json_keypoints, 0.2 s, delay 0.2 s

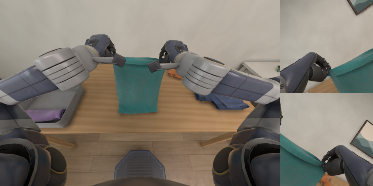R 482 -104 1195, 61 11 -79, 79 -1 61, 0, tips 18 41 124, 25 56 126, 3 52 125, -13 47 121, -28 49 109. L 480 117 1214, 61 -10 -79, -79 -1 -61, 0, tips 14 -49 121, 24 -55 126, 4 -56 126, -13 -48 121, -28 -51 109. Base. Head 0 52. Camera 109 0 1426, 62 0 -79, 0 -100 0
{"right": {"points": [409.0, -117.3, 1289.4, 473.7, -104.1, 1188.7, 489.6, -104.4, 1200.9], "thumb": [18.4, 41.0, 123.6], "index": [25.1, 56.2, 126.5], "middle": [2.9, 52.2, 125.3], "ring": [-12.5, 47.0, 121.1], "little": [-27.8, 49.3, 109.3]}, "left": {"points": [406.6, 129.0, 1308.7, 471.7, 117.1, 1208.1, 487.6, 117.3, 1220.4], "thumb": [13.7, -48.5, 121.0], "index": [24.2, -54.8, 126.0], "middle": [3.8, -56.0, 125.9], "ring": [-12.8, -48.2, 121.3], "little": [-27.7, -50.8, 109.5]}, "base": [0.0, 0.0, 0.000], "head": [-0.002, 0.902]}

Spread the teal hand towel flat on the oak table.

{"right": {"points": [429.5, -117.9, 1273.2, 494.5, -104.7, 1172.7, 510.4, -105.0, 1184.9], "thumb": [18.9, 65.9, 111.5], "index": [19.9, 37.5, 118.3], "middle": [4.2, 44.3, 121.1], "little": [-27.7, 49.2, 109.3]}, "left": {"points": [427.7, 129.7, 1293.3, 493.2, 117.7, 1192.9, 509.0, 117.9, 1205.2], "thumb": [18.6, -66.2, 112.0], "index": [19.7, -38.7, 119.0], "middle": [4.9, -46.7, 121.0], "little": [-27.6, -50.8, 109.5]}, "base": [0.0, 0.1, 0.000], "head": [0.000, 0.902]}
